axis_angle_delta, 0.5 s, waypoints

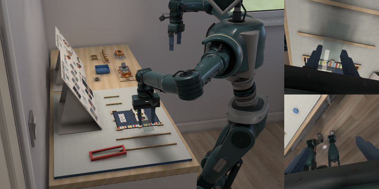R 371 -190 258, 0 0 -100, 0 -100 0, 110. L 311 353 84, 0 -4 -100, 84 54 -2, 44. Base. Camera -264 1711 871, 37 -84 -41, -92 -39 -2

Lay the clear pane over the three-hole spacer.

right position: 0.0 0.0 0.0
left position: 7.6 -11.7 -1.4; rotation: 0.33 0.85 0.40 3.9; gripper: 3.2
base: 0.0 0.0 0.0
